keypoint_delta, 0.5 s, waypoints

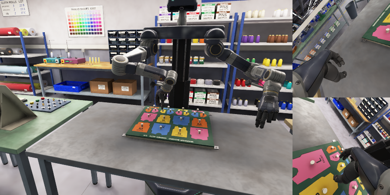R 87 431 1086, -2 100 0, -29 0 96, 62, tips 15 8 124, 24 85 126, 6 86 125, -10 40 66, -22 40 59. L 535 396 747, 0 100 0, 57 0 82, 22, tips 15 -28 125, 24 -65 125, 6 -66 126, -10 -40 66, -22 -39 59. Base. Camera 513, 0 33 94, 100 1 0

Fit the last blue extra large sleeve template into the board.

R430493475454501498550501507t500500500i500500500m500500500r500500500l500500499 L500500500499500496504500504t500500500i500500500m500500500r500500500l500500500 B500500500
